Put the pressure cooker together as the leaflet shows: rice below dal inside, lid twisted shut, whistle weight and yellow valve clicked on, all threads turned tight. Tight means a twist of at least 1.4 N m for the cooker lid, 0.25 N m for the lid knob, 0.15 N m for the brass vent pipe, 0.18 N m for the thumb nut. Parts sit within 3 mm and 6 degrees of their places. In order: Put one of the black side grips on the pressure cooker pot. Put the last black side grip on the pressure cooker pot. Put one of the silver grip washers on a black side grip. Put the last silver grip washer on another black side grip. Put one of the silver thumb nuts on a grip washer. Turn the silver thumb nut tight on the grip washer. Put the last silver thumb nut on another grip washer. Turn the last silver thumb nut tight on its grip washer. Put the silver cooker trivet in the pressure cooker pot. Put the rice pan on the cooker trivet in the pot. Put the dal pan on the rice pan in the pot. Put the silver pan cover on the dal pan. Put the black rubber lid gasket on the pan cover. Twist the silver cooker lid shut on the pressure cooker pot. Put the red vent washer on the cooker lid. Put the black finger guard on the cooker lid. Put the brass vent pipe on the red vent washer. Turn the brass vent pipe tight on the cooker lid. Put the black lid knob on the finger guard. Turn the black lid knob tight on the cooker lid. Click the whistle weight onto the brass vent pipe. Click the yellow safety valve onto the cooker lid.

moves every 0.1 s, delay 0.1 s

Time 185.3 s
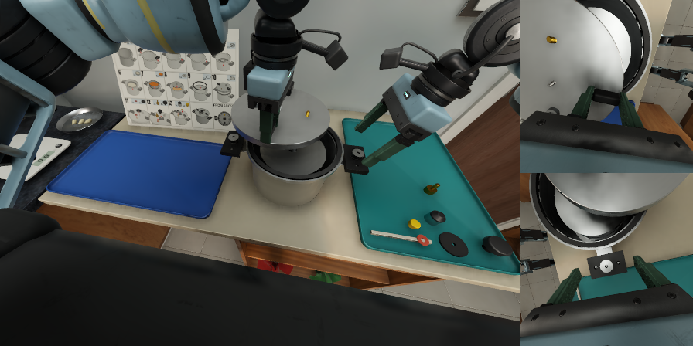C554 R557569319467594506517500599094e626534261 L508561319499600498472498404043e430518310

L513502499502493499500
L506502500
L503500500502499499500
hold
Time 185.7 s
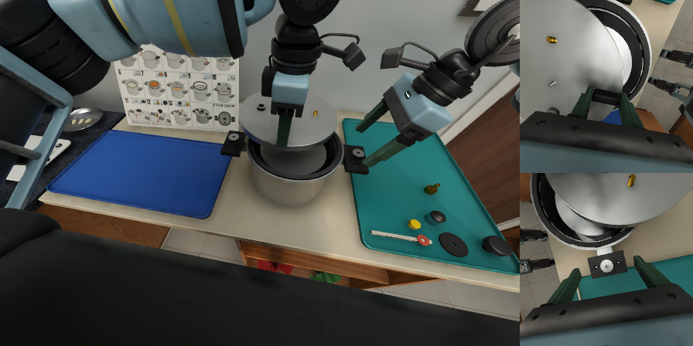C554 R557568319467594506517500599094e626534260 L513562319500600499481499402043e437518310

hold
L500499500
hold
L500499500502500500500
hold
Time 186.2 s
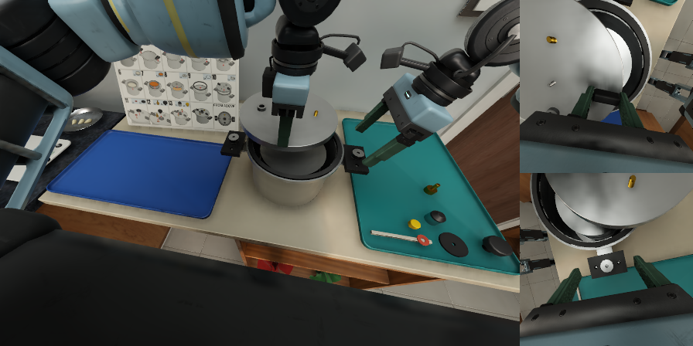C554 R557568319467594506517500599094e626534260 L513562319500600499481499402043e437518311

hold
R500506500 L502499493
R500512499 L503501485
R500517499500499501500 L505503477
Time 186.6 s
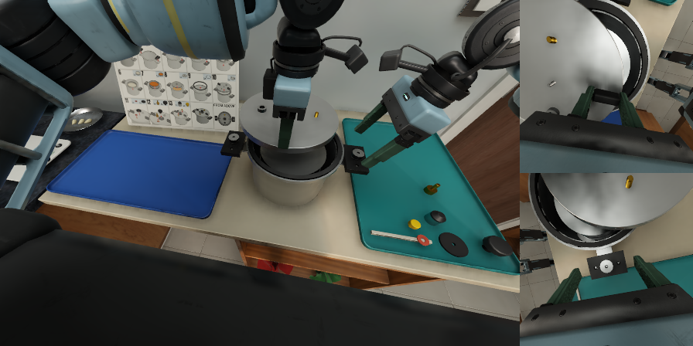C554 R557570319467594506517500599094e626534260 L514563317500600500481500402043e437518310

R500520499 L506504473502499499500
R500520499 L506505473e504497499
R500516499 L505505476501499500500e504497499
R500511500 L503505484e504497499
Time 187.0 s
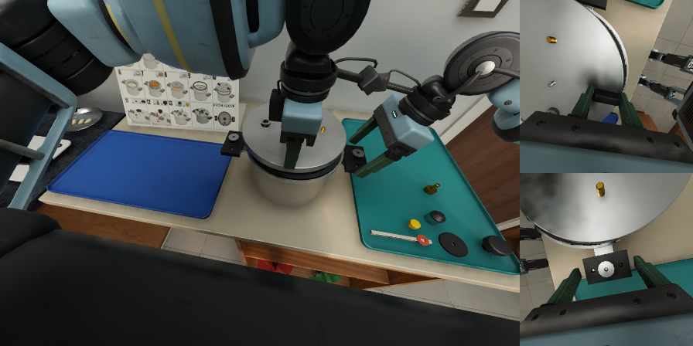C554 R557578319466594506516500599094e627539260 L516565306500600500482500402043e438518310

R500508500 L502507493e501500500
R500504500 L501507499e499503501
R500503500 L500507500e500503501
L500503501e500500500
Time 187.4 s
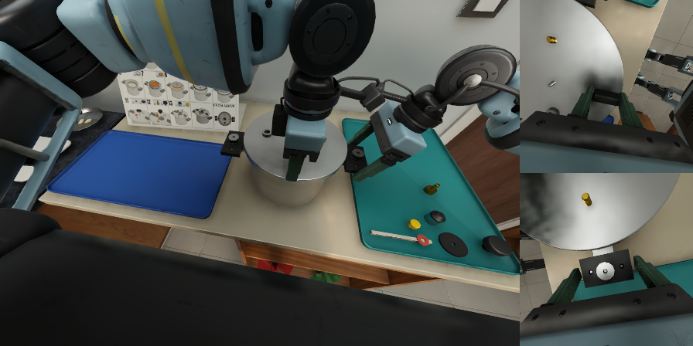C554 R557581319466594506516500599094e627540259 L517569302500600499483499402043e440519311

L500501501
hold
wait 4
R500500500500500500460
R500500500500500500460
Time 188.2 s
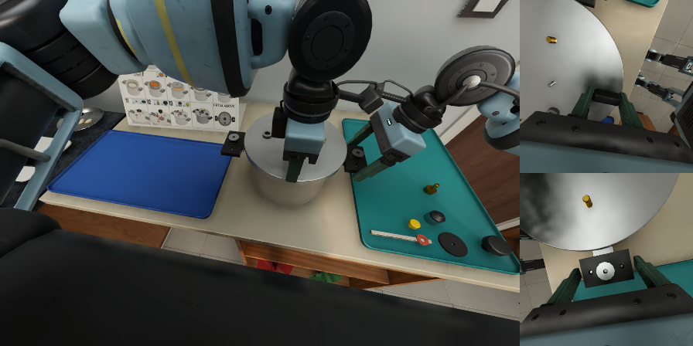C554 R557582319466594506516500599094e627540260 L517570303500600500482500402043e440519311

R500500500500500500460
R499500499500500500490
R499500499500500500490 L498500501502503500500
R499500500500500500490 L493500502501508500500
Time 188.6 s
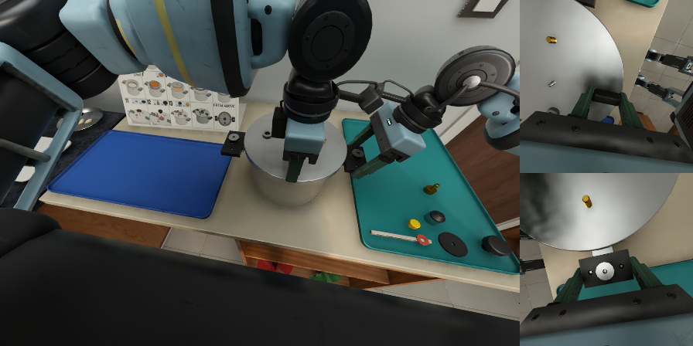C554 R557582319466594506516500599079e627540259 L517570303500600500482500402043e440519311

L488501504501515500500
L484501507501522500500
L482501509501526500500
L481501512501527500500e482507501
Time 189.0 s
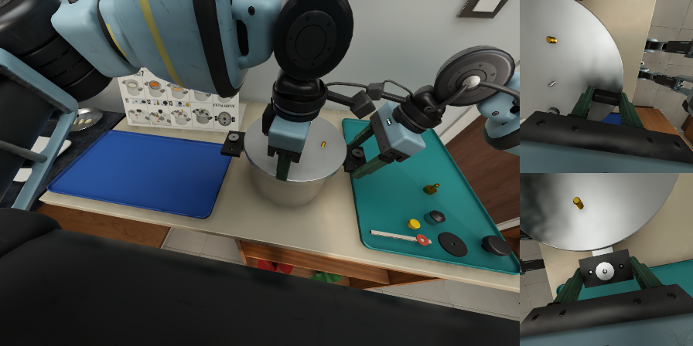C554 R557582319466594506516500599079e627540260 L512570304500600500463500407043e435521312

L482501514501528500500e481505500
L483501516501528500500e483506500
L485501517501527500500e485507500
L487501518500527500500e487507500
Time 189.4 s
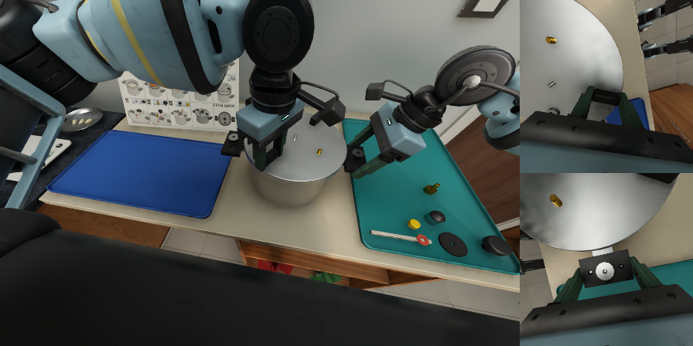C554 R557581319466594506516500599079e627540260 L505570309500600501428500431043e428524312

L488501520500528500500e490507500
L491501521500528500500e491507500
L493501521500526500500e496508501
L495501521500525500500e499506501
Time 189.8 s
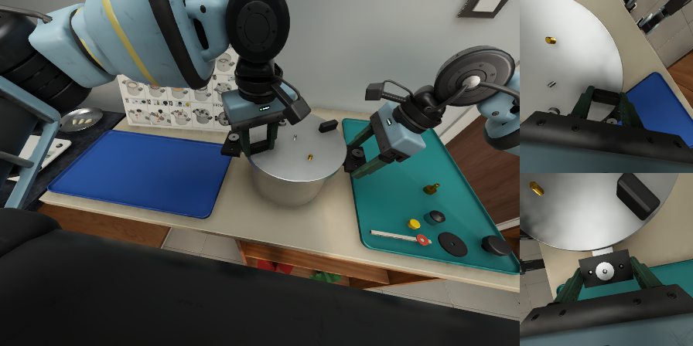C554 R557582319466594506516500599079e627540260 L500570317500600501406500466043e423527312

L497501520500524500500e501504501
L499501520500523500500e503503501
R500500500 L500500517500520500500e504502501
L501500514499517500500
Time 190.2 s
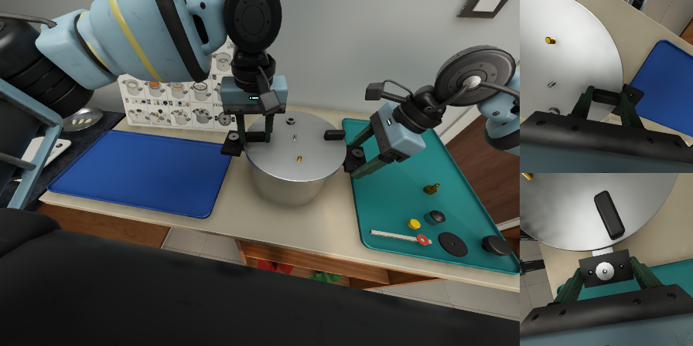C554 R557582319466594506517500598079e627540260 L498570325500600502400500501043e423529312

L502500511500514500500
L502500509500512501500
L502500507500510501500
L502500505500508501500
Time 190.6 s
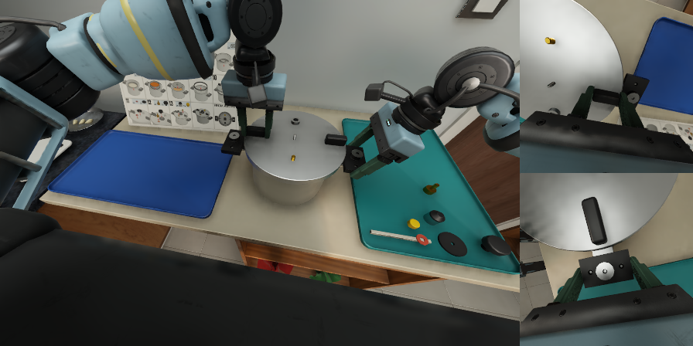C554 R557582319466594507519500598079e627540260 L499570330501600501402500519043e424530313

L502500504
hold
hold
hold
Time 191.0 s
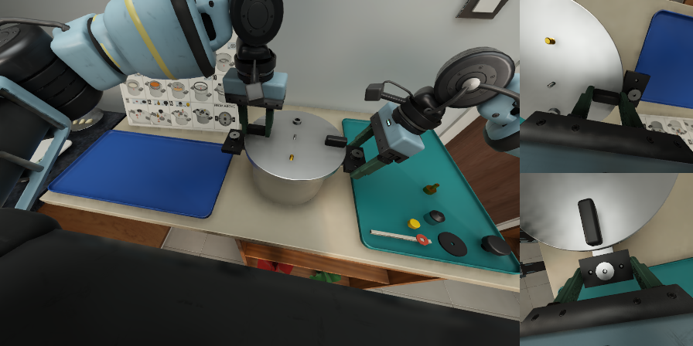C554 R557582319466594507520500598079e628540260 L499570331501600501403500523043e425530313

R500500500499498500500 L500500501500502500500
R500500499498499500511 L500501500499500501512
hold
hold
R500500500500500500500 L500500499
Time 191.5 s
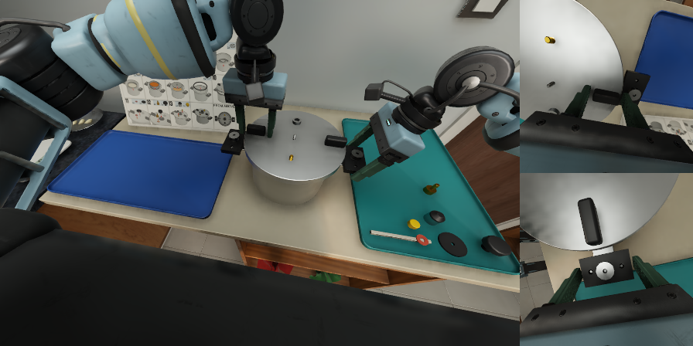C554 R556582318466594505519501598090e627540259 L499570331500600500403500523055e425530312

hold
hold
hold
R501496500499500497500 L500494500
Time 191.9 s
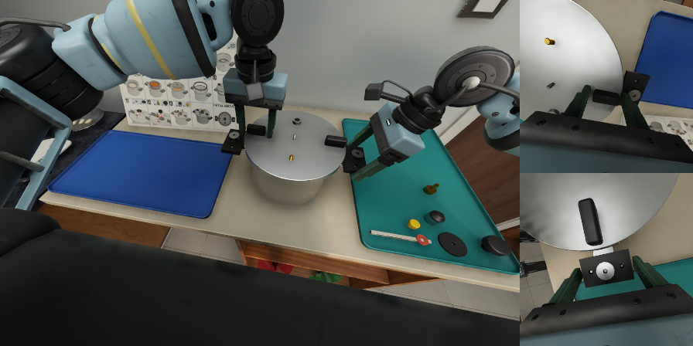C554 R556582319466594506519501598090e627540260 L499570330500600500403500523055e425530313

R502490500499500493500 L499486500
R503481500498500487500 L496476499500499499500e496482496
R504475499497500482500 L490469497500497500500e491472493
R505474499497501481500e488483512 L476471494500494500500e479476491
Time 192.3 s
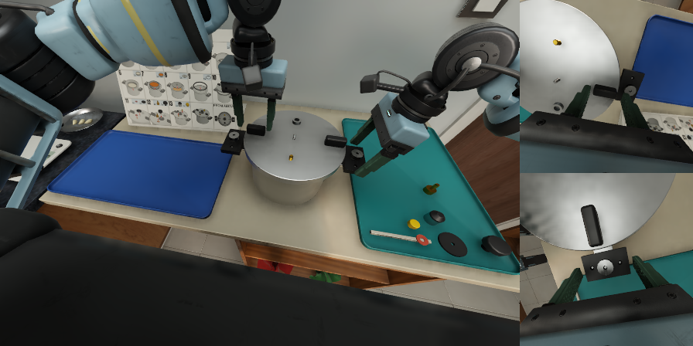C554 R557576318479598503519501598090e624536263 L498563330500600500402500522055e424526312

R508478498497502483460e485480513 L463478491499491500500e467487490
R516489495497506489460e496485501 L453483489499488500500e455485483
R524497491499511495460 L448484487500486500500e451485478
R537507486500517499462 L446483485500486500500e450492476
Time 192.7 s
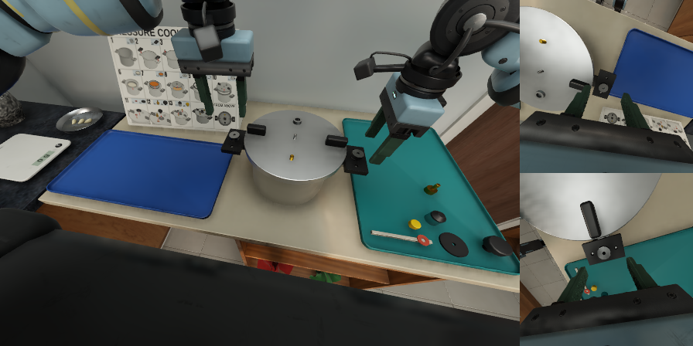C554 R563568316499600500526500597063e619527267 L481554326500600500400500507055e412518306

R546514483500521500500 L446485485499486500500e454500476
R546515483500521500500 L446484487500486500500e456500473
R539513485500519500500 L446486487500486501500
R528508489500514500500 L450486488499487501500
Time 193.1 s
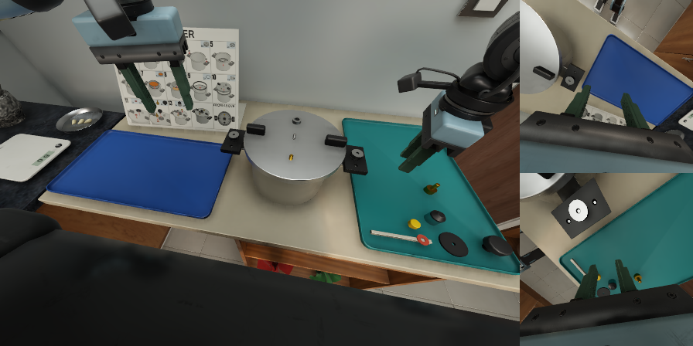C554 R581574310500600500552500585032e630531254 L458547320501600501401501486055e390516295

R518506493499508500500 L457489490499489500500
R508503497499503500500 L470492493500492500500
R503501500 L482495496500495501500
L492497498
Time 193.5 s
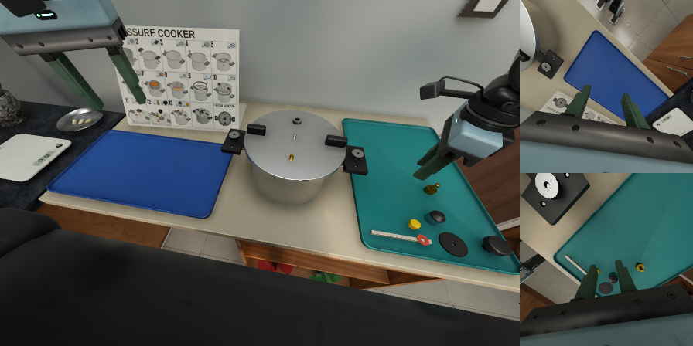C554 R588576307499600500561500579032e634533247 L442542316501600500404501472055e378518285

L498499500
hold
hold
B500501500
B500503498
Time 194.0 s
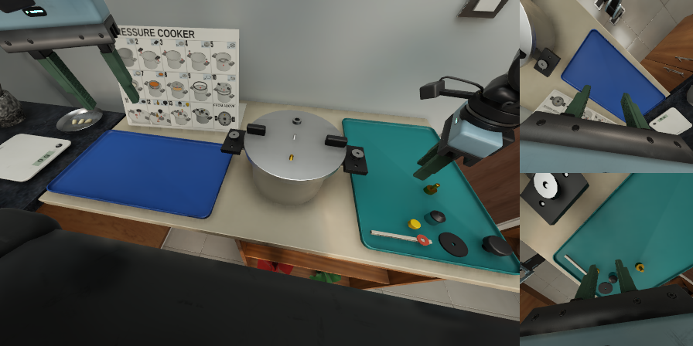C554 R588576307500600500561501579032e634533247 L441542316500600500404500471055e377519284

B500508493
B501514488
B502520483
B502525479
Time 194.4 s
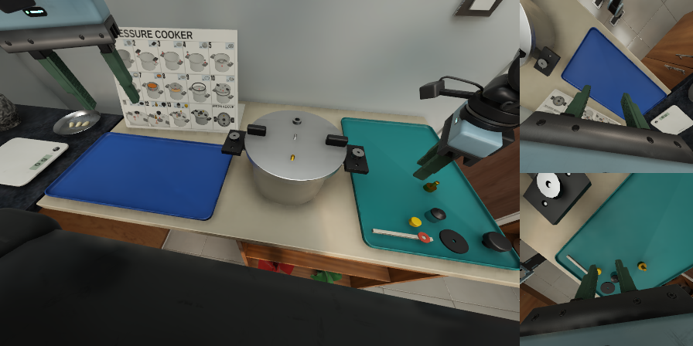C554 R587576307499600500561501579032e635533248 L441542316500600500404500471055e377519284

B502529476
B502533473
B503535471
R499500500 B503536469
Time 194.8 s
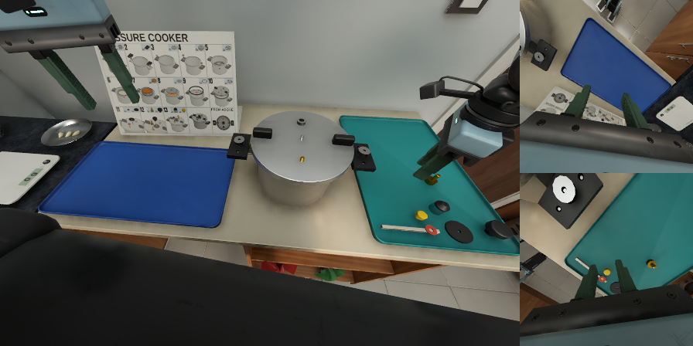C554 R587576307499600500561501579032e635533249 L441542316500600500404500471055e378519283

B503536470
B503535470
B503533472
B502530474
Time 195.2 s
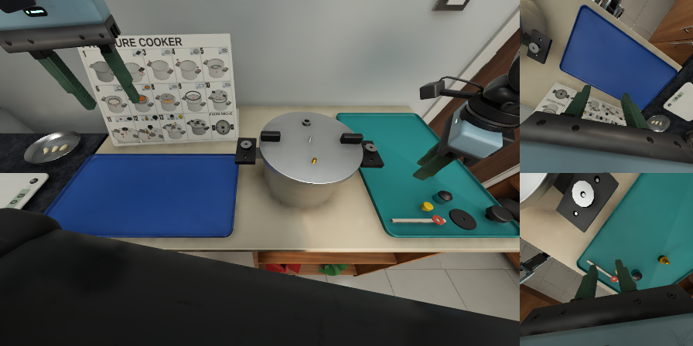C554 R588576307500600500561500579032e636533248 L441542316500600500404500471055e378519283

B502527477
B502522481
B501517486
L501500500 B501512491
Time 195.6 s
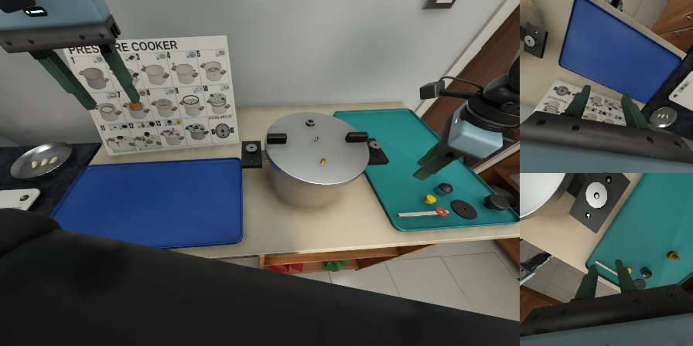C554 R588576307500600500561500579032e635533248 L441542316500600500404500471055e378519284

B500506495
hold
hold
hold
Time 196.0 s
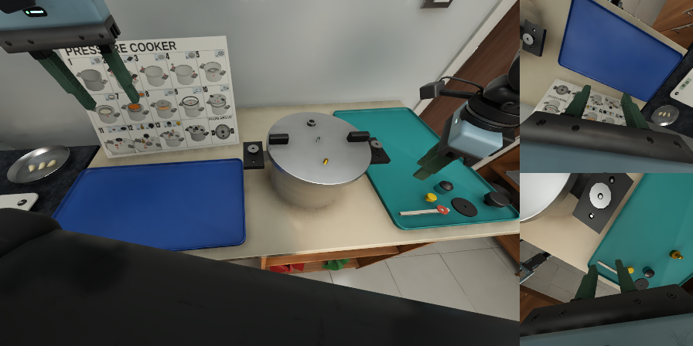C554 R588576307500600500561500579032e634533247 L441542316500600500404500471055e377519285

hold
hold
hold
hold
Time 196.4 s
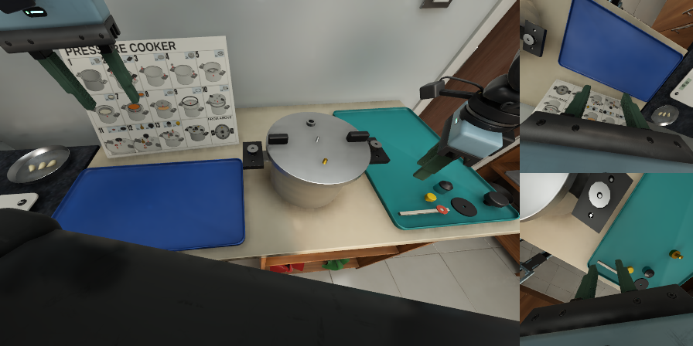C554 R588576307500600500561500579032e634533247 L441542316500600500404500471055e377519284

R502496500500501500500
R504494499500502500500
R511499496500505500500
R519509493500509500500
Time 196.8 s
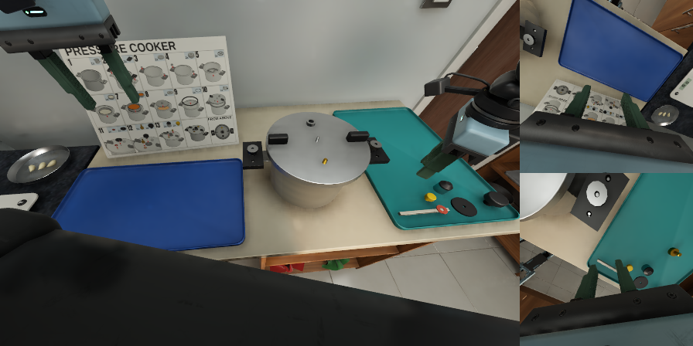C554 R589574307500600500563501578032e635532247 L441542316500600500404500471055e377519284

R530520490500514500500
R538526488500517500500
R542528486500519500500
R541528487500519500500
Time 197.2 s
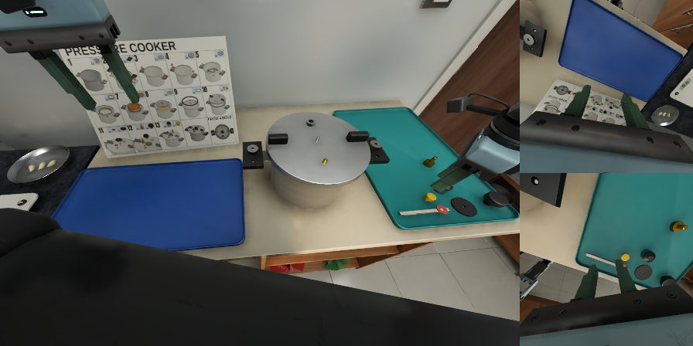C554 R602583302500600500578501562032e639536237 L441542316500600500404500471055e377519284

R533523489500515499500
R524516492500511499500
R514509495500507500500
R508506498500504500500
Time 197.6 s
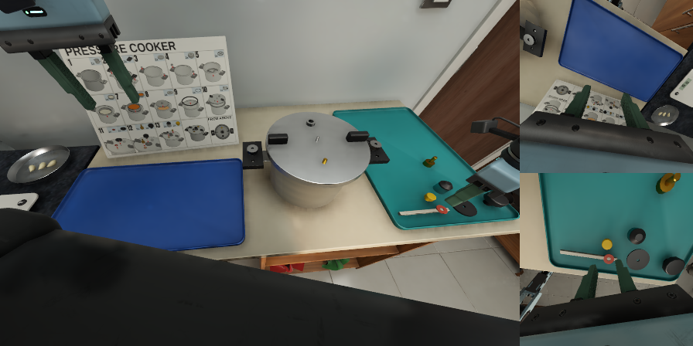C554 R615592298500600500589500545032e642540227 L441542316500600500404500471055e377519284

hold
R501501500
hold
hold
hold
R500500500
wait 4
R501500500
hold
